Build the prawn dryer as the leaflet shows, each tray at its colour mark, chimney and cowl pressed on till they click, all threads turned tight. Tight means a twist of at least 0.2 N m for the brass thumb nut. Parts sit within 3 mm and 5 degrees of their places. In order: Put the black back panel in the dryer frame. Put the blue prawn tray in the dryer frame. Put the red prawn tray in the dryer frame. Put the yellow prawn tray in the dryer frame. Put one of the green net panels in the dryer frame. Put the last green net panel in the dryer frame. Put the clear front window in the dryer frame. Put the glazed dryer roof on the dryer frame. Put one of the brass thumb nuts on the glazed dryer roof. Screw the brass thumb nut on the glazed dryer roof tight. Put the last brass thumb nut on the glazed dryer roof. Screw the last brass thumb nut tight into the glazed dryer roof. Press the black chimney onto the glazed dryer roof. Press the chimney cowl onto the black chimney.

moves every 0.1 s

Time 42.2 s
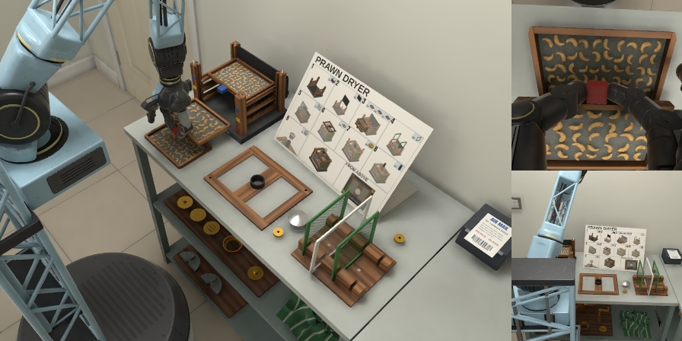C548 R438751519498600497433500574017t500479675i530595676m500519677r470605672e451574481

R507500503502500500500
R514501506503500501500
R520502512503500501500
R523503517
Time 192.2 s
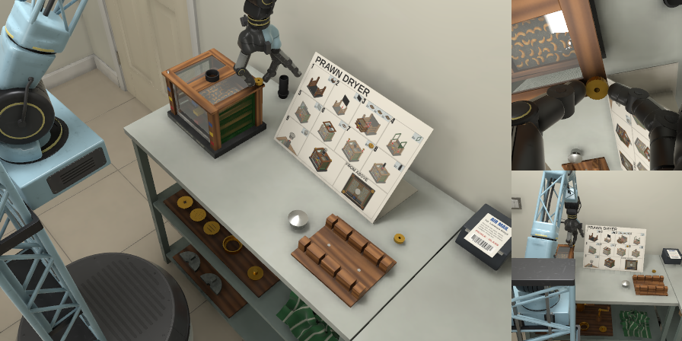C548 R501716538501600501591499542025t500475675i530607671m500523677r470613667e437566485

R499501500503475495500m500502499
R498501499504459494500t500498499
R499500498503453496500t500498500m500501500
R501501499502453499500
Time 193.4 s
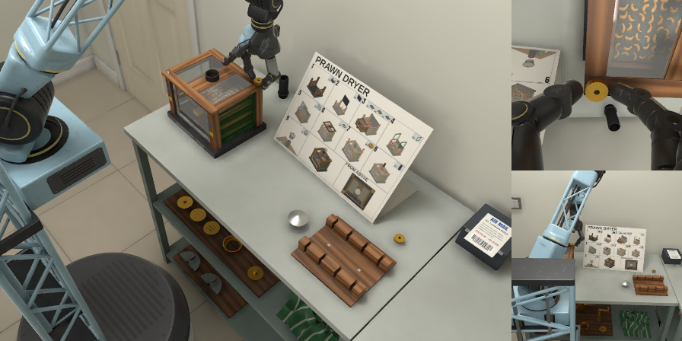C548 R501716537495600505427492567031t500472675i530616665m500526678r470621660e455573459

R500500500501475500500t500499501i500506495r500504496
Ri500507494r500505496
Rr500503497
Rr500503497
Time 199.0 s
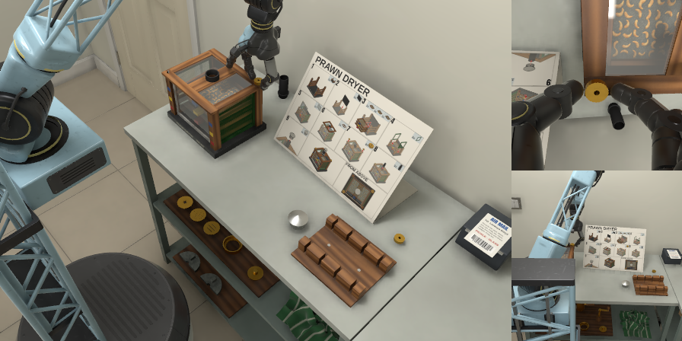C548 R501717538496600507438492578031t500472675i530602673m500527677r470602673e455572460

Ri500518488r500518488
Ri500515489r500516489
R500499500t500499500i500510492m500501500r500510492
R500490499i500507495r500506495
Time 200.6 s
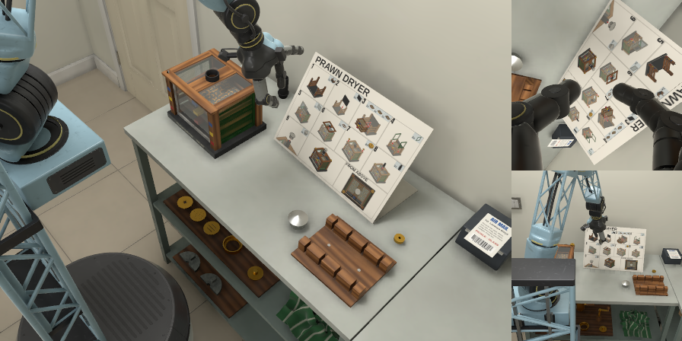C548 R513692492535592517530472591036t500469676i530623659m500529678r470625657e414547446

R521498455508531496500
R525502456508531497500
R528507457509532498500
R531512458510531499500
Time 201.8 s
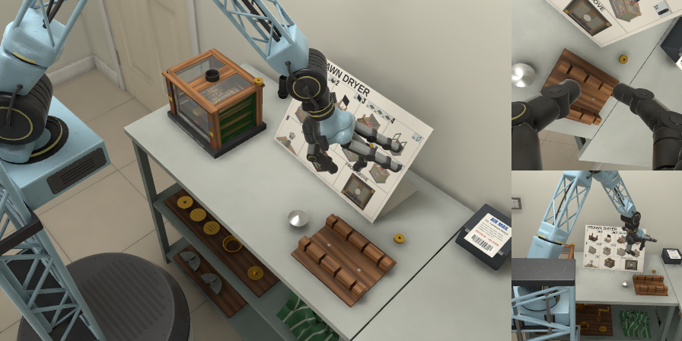C548 R553711445540592496589461476036t500469676i530623659m500529678r470625657e445564455

R538535485507531507500
R538535486507531508500e547546517
R537535486506530508500e545549510
R536535486506529508500e543551506
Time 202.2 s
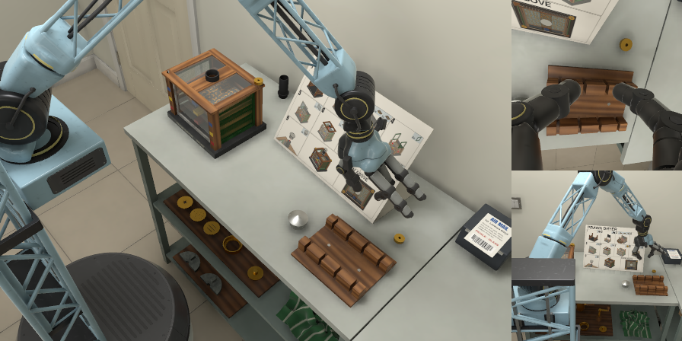C548 R568725439525596491572475436036t500469676i530623659m500529678r470625657e465583461

R535534487506528507500e541554504
R535533487507528507500e539555494
R535534487507528507500e537557478
R535533485507528507500e533558465
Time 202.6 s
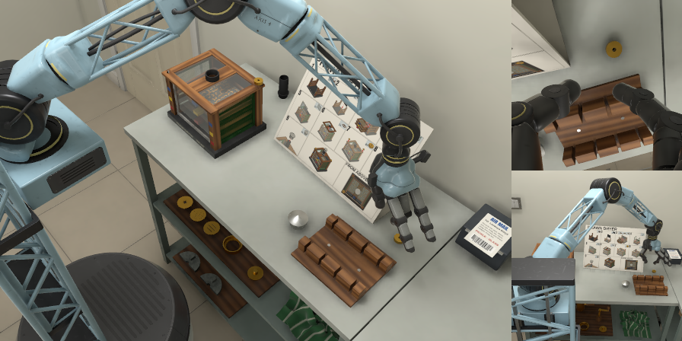C548 R584741433509599494537491408036t500469676i530623659m500529678r470625657e481606459

R532531486506526506500e528558462
R529527487506523505500e524557462
R520519491504516503500e515541473
hold
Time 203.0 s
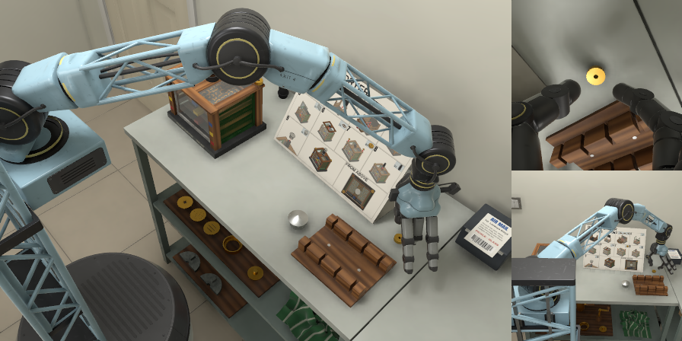C548 R594752429500600500510500400036t500469676i530623659m500529678r470625657e491629445

hold
R499498502500500499500
hold
hold
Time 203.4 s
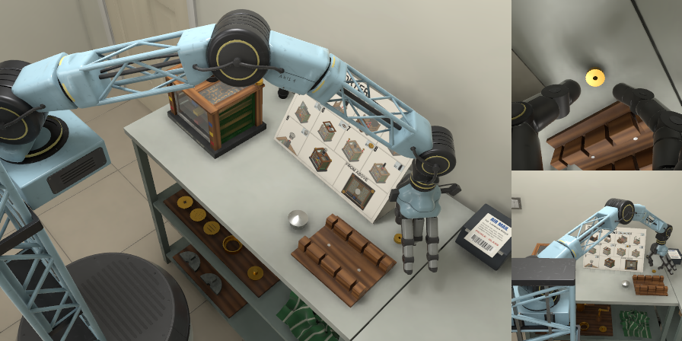C548 R594751429501600500510500400036t500469676i530623659m500529678r470625657e492630444

R499505501
R500513501
R500520500
R500521500
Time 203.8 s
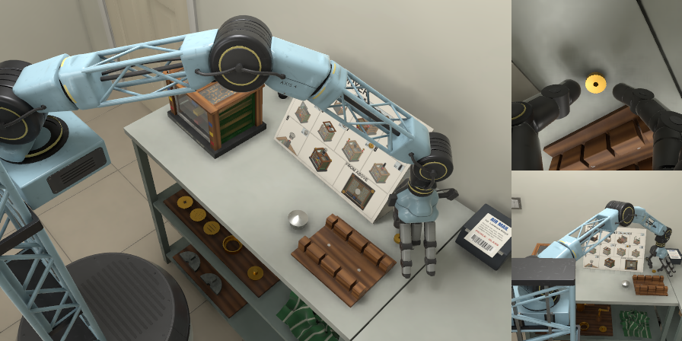C548 R594757429500600500510500400036t500469676i530623659m500529678r470625657e492633444

R499514500
hold
R500501500
R500500500501499500500
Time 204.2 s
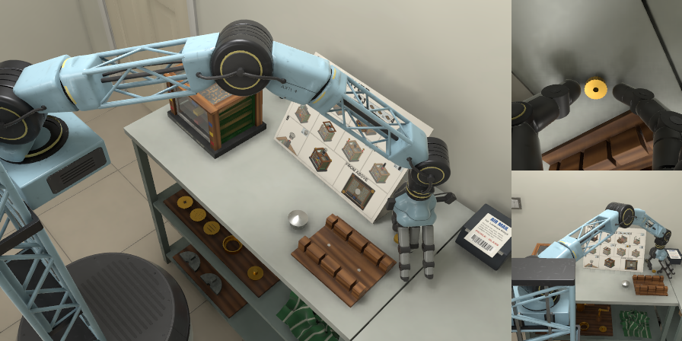C548 R594760429501600500510500400036t500469676i530623659m500529678r470625657e493635444

hold
R500500500500500500500
R500499500
hold
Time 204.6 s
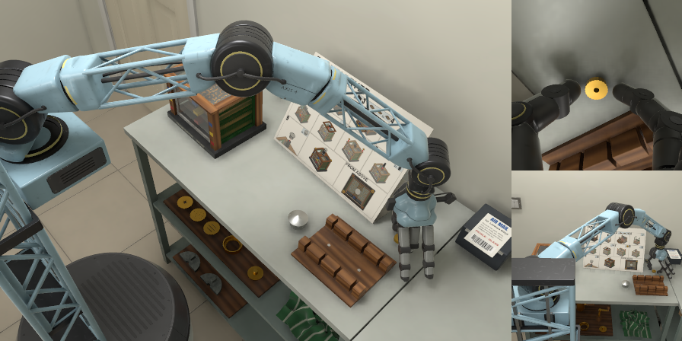C548 R594760429501600500510500401036t500469676i530623659m500529678r470625657e493635444

R500500500
R500502500
R500503500
R500504500
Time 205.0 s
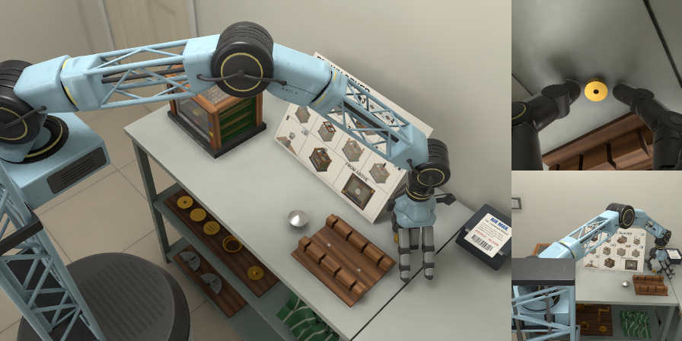C548 R594761429501600500510500401036t500469676i530623659m500529678r470625657e493636444

R500503500
R500500500
Rm500500501
Rt500499501
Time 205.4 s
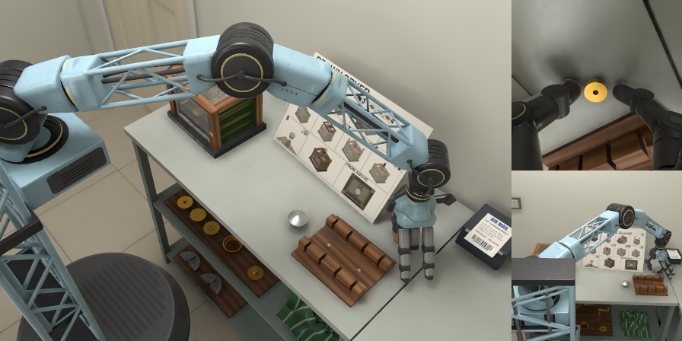C548 R594761429501600500510500401036t500469675i530623659m500529678r470625657e493636444

hold
hold
hold
Rt500501500m500499500
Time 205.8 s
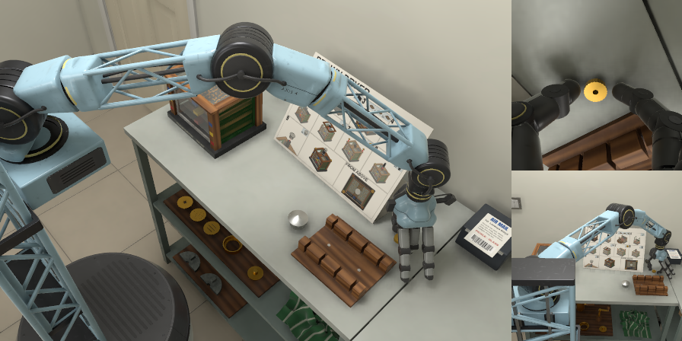C548 R594761429501600500510500401036t500469676i530623659m500528678r470625657e493636444

Rt500502499m500497499
Rt500509497i500499501m500487496r500496504
R499501500t500516495i500495504m500477492r500493506
Rt500517494i500491507m500476491r500493506
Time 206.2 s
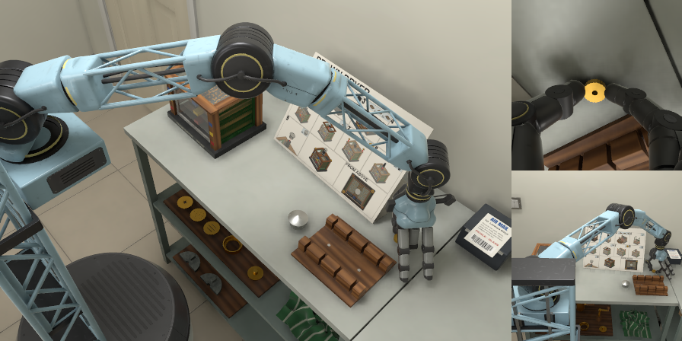C548 R594761429501600500510500401020t500475674i530620661m500518675r470620661e493636444

Rt500512496i500491507m500484494r500492506
Rt500515495i500492506m500480492r500492506
Rt500516495i500492505m500478492r500492506
Ri500492505m500478491r500492505
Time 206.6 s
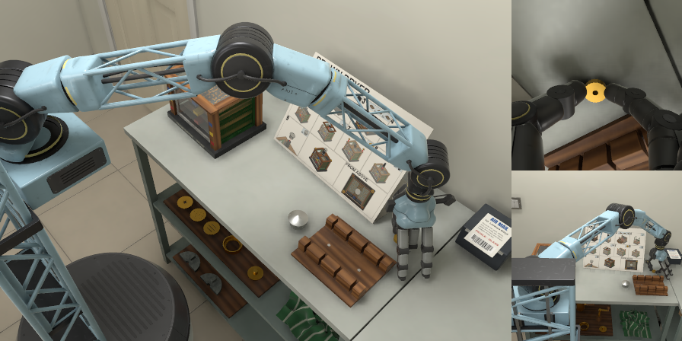C548 R594761429501600500510500401019t500476674i530609669m500519676r470611668e493636444

Rt500516495i500492505m500477491r500492505
Ri500492505r500492505
Ri500493504r500492505
R500492500
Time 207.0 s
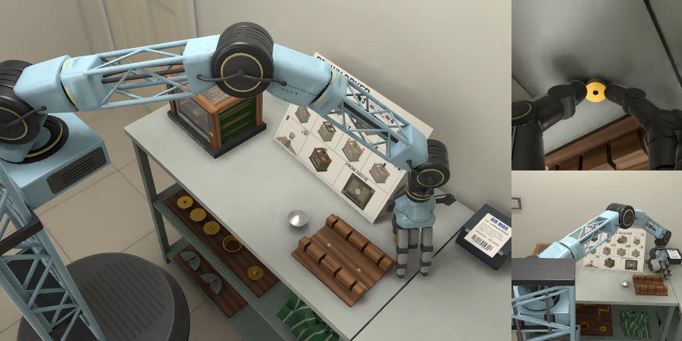C548 R594761429501600500510500401019t500477675i530601674m500519676r470602673e493636444

R500482500
R493469503500494500500
R483462506500487500500i500498501
R473459509500479500500
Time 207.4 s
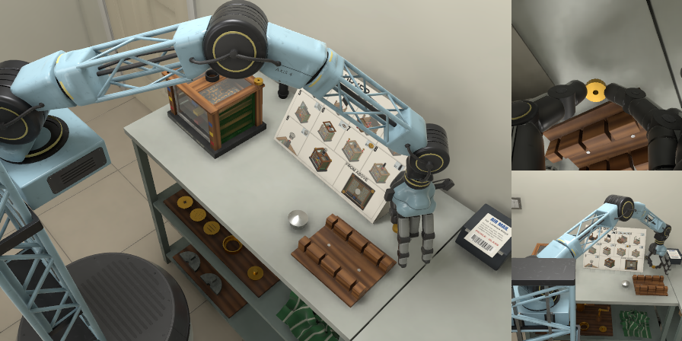C548 R590748430501600500522500402019t500477675i530599675m500519676r470600675e490625445

R464461511500472500500
R460463512500468501500
R459463513500467501500
R459463513500467501500
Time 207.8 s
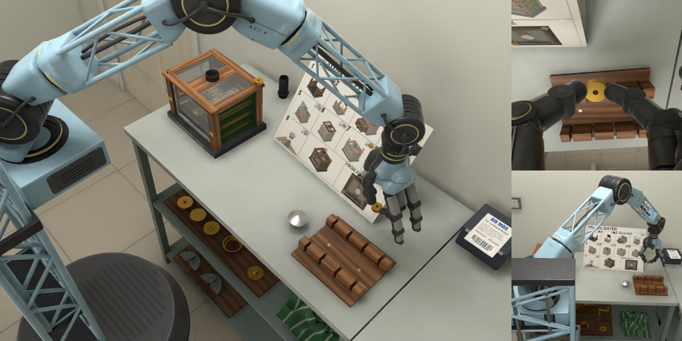C548 R574733435502600500563499422019t500477675i530598675m500519676r470600675e479601444

R459464512500467501500
R459464511500467501500
R459464512500468502500
R460463513500468502500
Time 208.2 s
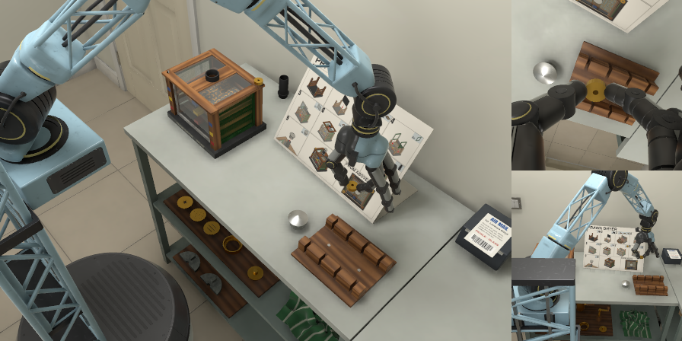C548 R559720439502600500589498454019t500477675i530598675m500519676r470600675e465582442

R460464513500467501500e463464489
R459465513500467501500e462466488
R459466513500468501500
R459467516500468502500
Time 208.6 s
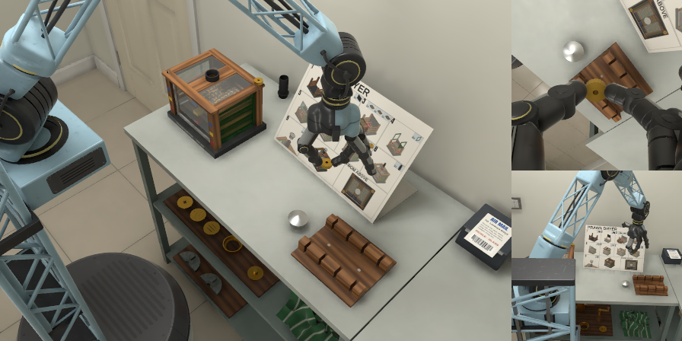C548 R540704446502600500600498505019t500477675i530598675m500519676r470600675e449567438

R459470518500467502500
R459472519500467502500
R458474521500468501500
R458476523500468501500
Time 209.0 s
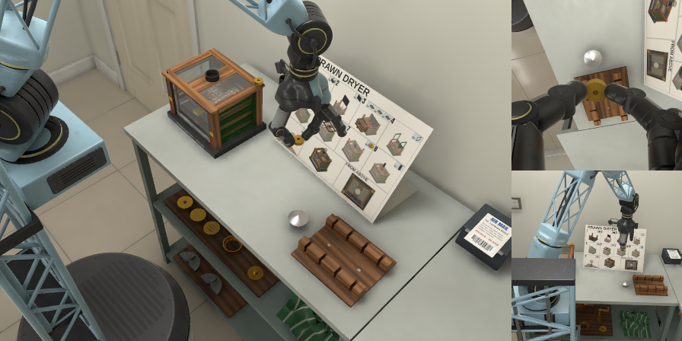C548 R522693454502600500587499550019t500477675i530598675m500519676r470600675e432556438

R458478524500467501500
R458480526500467502500
R458482528500468502500
R458484530500468501500
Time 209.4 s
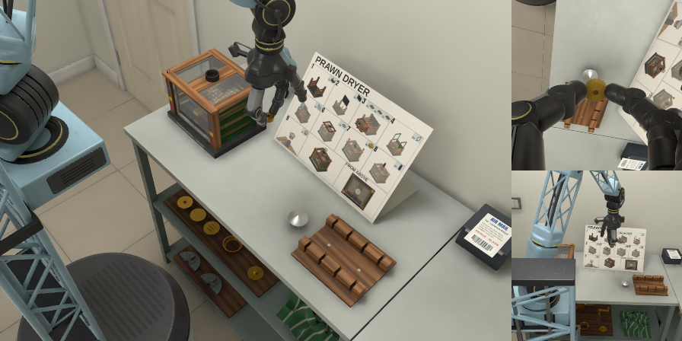C548 R507686463501600500559500581019t500477675i530598675m500519676r470600675e416548440

R458486531501468501500
R458489533501467501500
R459491534500467501500i500499500m500476489
R460494536500467501500
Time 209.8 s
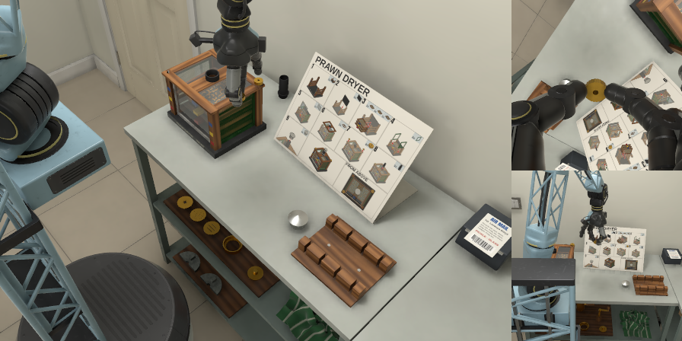C548 R487681478502600500510500600019t500477675i530597676m500519676r470600675e401543445

R461497537500468501500
R463500537500468501500i500498501
R464503538500468501500
R465506539501467502500
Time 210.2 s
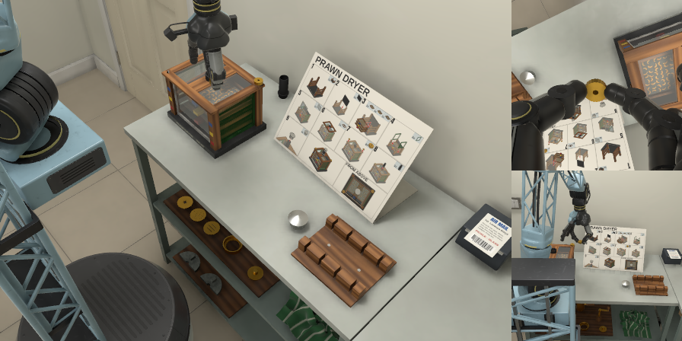C548 R471681494502600499464501593019t500477675i530595676m500519676r470600675e391541449

R466509540501467501500
R468512540501468501500
R470514541500468501500e513502502
R471517541500468501500e522504502
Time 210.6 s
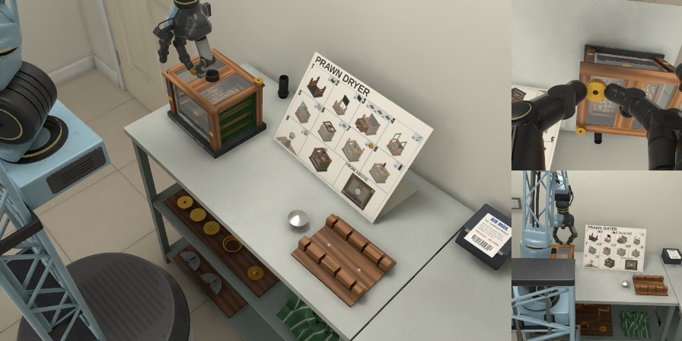C548 R458686511501600499425501567019t500477675i530595677m500519676r470600675e392542452

R473520541501468501500e528505504
R472522543501467500500e533507507
R473522543501467500500
R474522543501468501500
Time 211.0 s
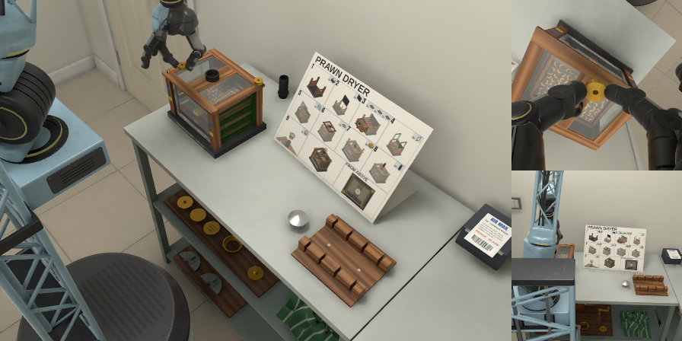C548 R446696528501600500403501525019t500477675i530595677m500519676r470600675e405545455

R474522543501468501500
R473523543501468500500
R473523542501468500500
R476523537501472500500
